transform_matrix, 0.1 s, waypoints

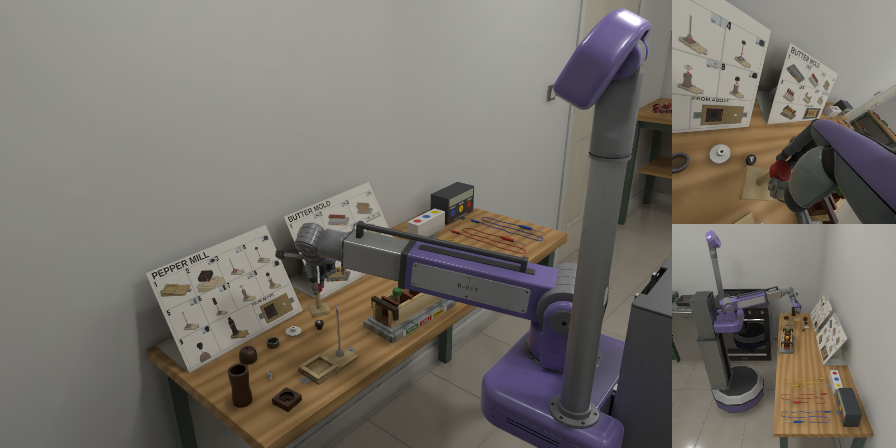R 702 111 1053, 0 1 -100, 58 -82 0, 20, tips 15 30 122, 21 66 123, 4 65 123, -8 31 78, -18 32 71. Base. Camera -326 1083 1865, 64 -66 -40, -73 -68 -5
matrix: 0.816 0.578 0.001 0.702 0.578 -0.816 0.005 0.111 0.004 -0.004 -1.000 1.053; gripper: 0.020; thumb: 0.015 0.030 0.122; index: 0.021 0.066 0.123; middle: 0.004 0.065 0.123; ring: -0.008 0.031 0.078; little: -0.018 0.032 0.071
base: 0.000 0.000 0.000

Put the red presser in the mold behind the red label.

matrix: 0.973 0.232 -0.002 0.663 0.232 -0.973 0.003 0.019 -0.001 -0.003 -1.000 1.070; gripper: 0.006; thumb: 0.016 0.041 0.119; index: 0.020 0.058 0.121; middle: 0.004 0.061 0.121; ring: -0.008 0.031 0.077
base: 0.000 0.001 0.000
